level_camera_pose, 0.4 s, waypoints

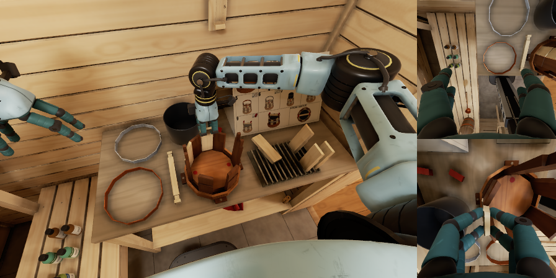R -7 474 378, 1 100 -2, 26 -2 -97, 5, tips 18 -10 130, 19 11 130, -19 11 130, -19 -10 130. L -355 308 224, 0 100 0, 96 0 26, 112, tips 19 66 131, 19 -66 131, -19 -66 131, -19 66 131. Base. Head -15 54. Camera 1460, 0 81 58, 100 0 0
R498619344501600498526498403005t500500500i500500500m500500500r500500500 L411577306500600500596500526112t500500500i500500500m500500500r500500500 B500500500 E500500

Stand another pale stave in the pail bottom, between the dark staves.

R498625344500600498526498403000t500512495i500478488m500478488r500521489
